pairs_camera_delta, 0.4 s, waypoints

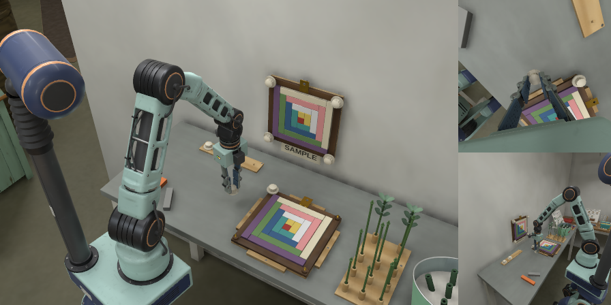R 10 107 1586, 4 75 66, 75 -46 47, 25. Base. Camera 1205, -3 -76 -65

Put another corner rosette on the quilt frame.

position x=-8 y=+65 z=-74 rotation rx=-2.3 ry=-35.8 rz=-31.1 grip=-8
